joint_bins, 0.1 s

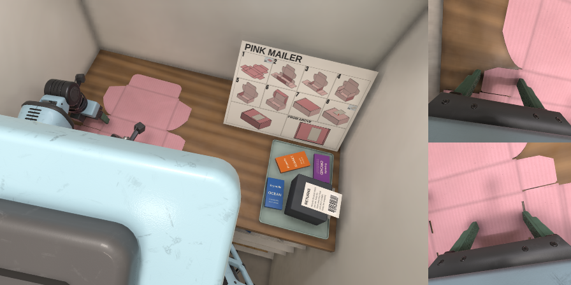R joints 49 -10 -57 63 10 -87 67, 492 56 17, 35 -8 -93, -21 -98 0, 96. L joints 60 7 -22 37 24 -75 -6, 628 234 15, 20 -8 -98, -22 -97 4, 80. Torso joints 519. Base. Camera 117 -156 915, 44 -4 -90, 5 -100 6

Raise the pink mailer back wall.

128 128 128 129 128 128 128 223 127 127 128 132 127 126 130 184 128 128 128 128
